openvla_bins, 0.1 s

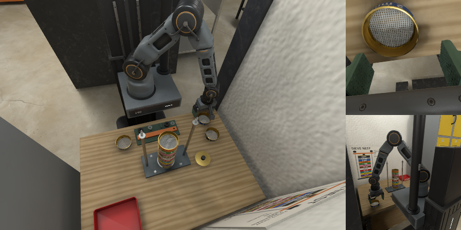R 170 -19 930, -9 56 82, -94 22 -25, 94. Base. Camera 807, 8 -57 -82

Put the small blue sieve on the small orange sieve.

130 128 130 128 128 128 255 128 128 128
